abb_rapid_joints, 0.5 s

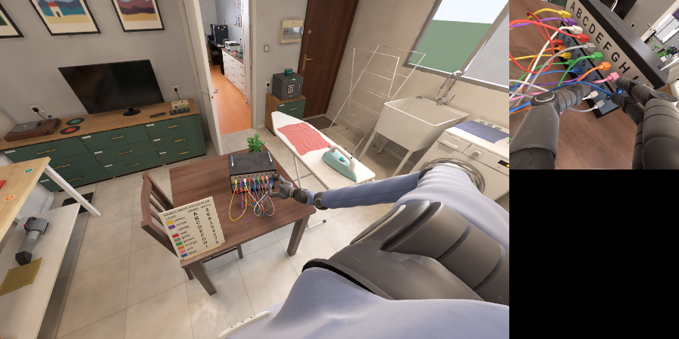R joints 9 72 -59 100 24 -9 125, 709 -540 878, 89 17 -41, 37 -80 46, 40, tips 0 -18 177, 15 47 178, -15 42 176. Torso joints 917. Base. Camera 122 -55 1737, 61 -39 -69, -54 -84 0
MoveAbsJ [9.1,71.8,-59.1,99.6,24.3,-9.2,125.4], vmax, fine, tool0;
g_MoveTo 40.0;
Set_thumb [0.0,-18.4,176.9];
Set_index [15.2,46.5,178.1];
Set_middle [-15.2,41.8,176.1];
Set_torso [916.9];
Set_base [0.0,0.0,0.0];

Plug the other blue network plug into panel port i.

MoveAbsJ [7.9,72.4,-59.2,100.8,25.5,-9.0,124.8], vmax, fine, tool0;
g_MoveTo 48.4;
Set_thumb [0.0,-17.8,176.7];
Set_index [15.2,46.1,178.0];
Set_middle [-15.2,60.5,177.1];
